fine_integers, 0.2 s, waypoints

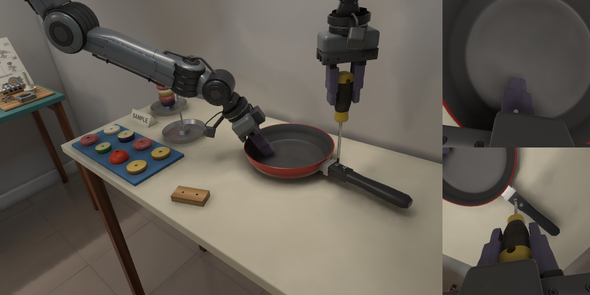R 495 -290 208, 0 0 -100, 83 -56 0, 33. L 455 -103 21, 39 -33 -86, -65 -76 0, 0. Base. Camera -15 -672 475, 43 74 -51, 82 -56 -12
49496,-28978,20764,27709,14782,59,3293,45495,-10274,2141,26888,-9920,7407,0,0,0,0

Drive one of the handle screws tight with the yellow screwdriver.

49427,-28903,20774,23349,21014,68,2301,45264,-10086,1545,26945,-9930,7300,0,-18,15,3
